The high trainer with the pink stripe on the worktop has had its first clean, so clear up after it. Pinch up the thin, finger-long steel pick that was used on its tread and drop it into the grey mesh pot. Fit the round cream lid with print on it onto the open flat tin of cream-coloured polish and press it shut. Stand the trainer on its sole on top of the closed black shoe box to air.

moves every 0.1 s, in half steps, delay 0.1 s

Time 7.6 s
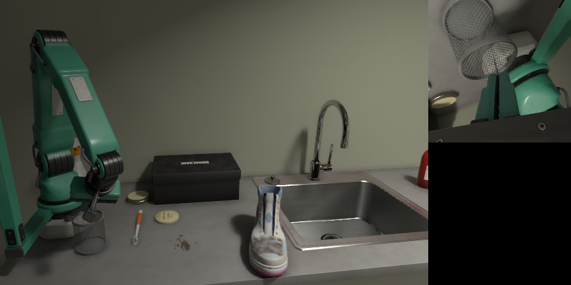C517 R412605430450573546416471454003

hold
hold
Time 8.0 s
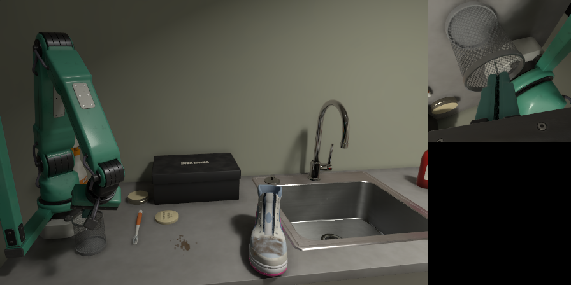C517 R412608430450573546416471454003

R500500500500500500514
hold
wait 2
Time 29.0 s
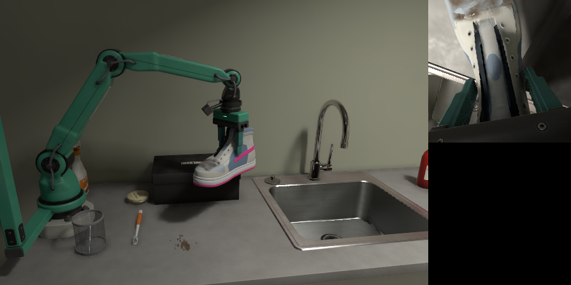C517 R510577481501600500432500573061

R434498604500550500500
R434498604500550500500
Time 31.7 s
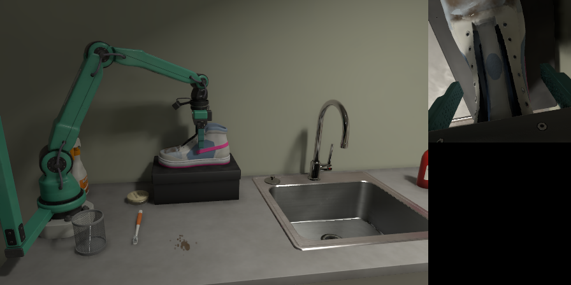C517 R485583520500600500486500599101

R500386500
R500372500
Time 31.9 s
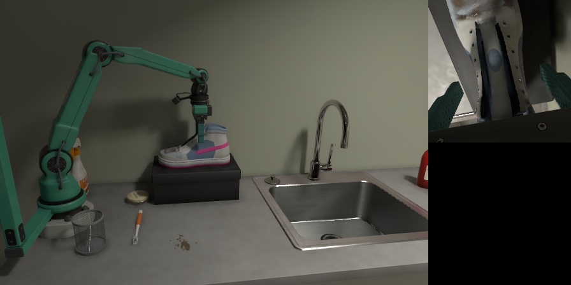C517 R485577520500600500486500599101

R498382499
R498402499
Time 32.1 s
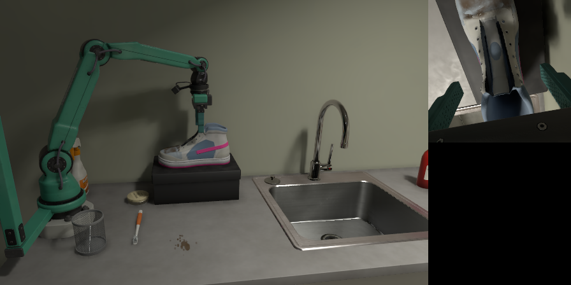C517 R485567520500600500486500599101

R498434499
R500464500
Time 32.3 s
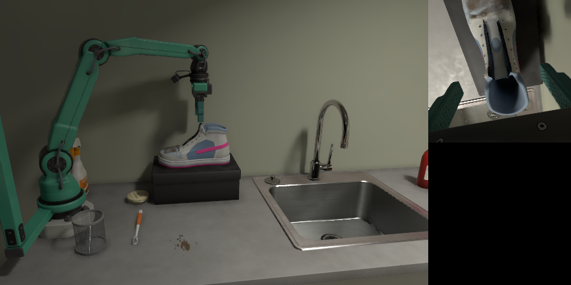C517 R485558520500600500486500599101

hold
hold
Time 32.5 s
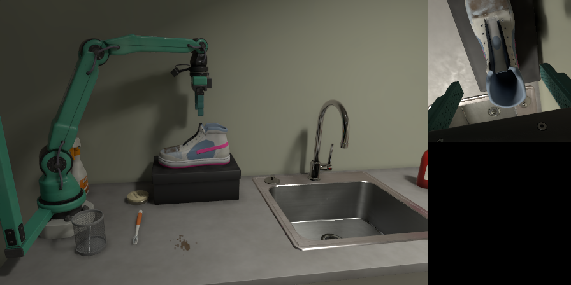C517 R485554520500600500486500599101

hold
hold
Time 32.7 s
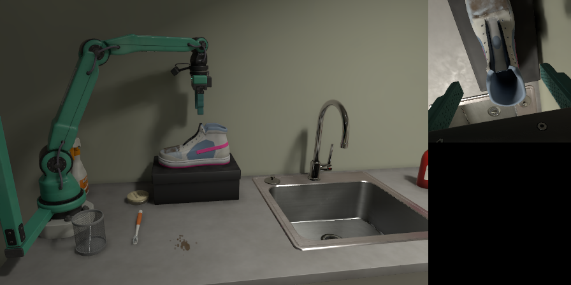C517 R485553520500600500486500599101

hold
hold
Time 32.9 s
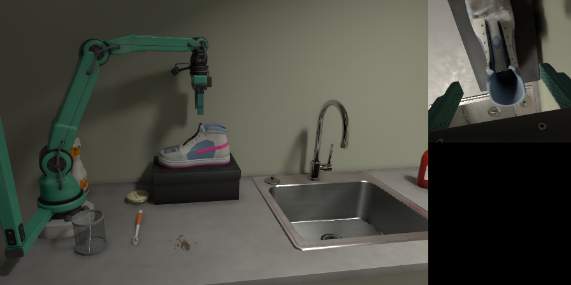C517 R485553520500600500486500599101

hold
hold
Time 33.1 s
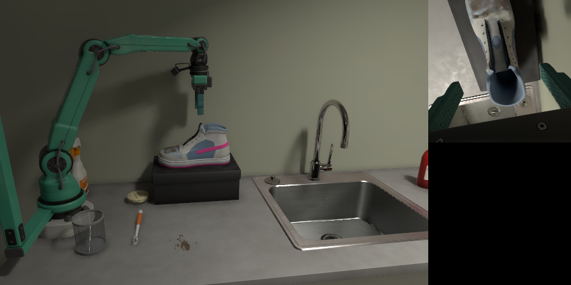C517 R485553520500600500486500599101

hold
hold
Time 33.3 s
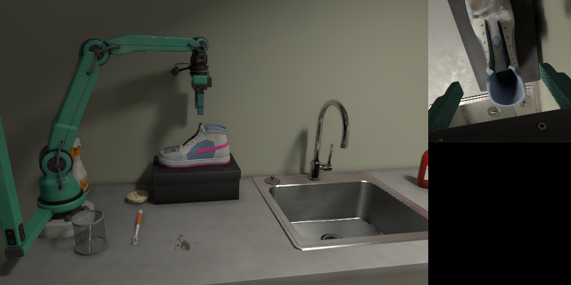C517 R485553520500600500486500599101

done
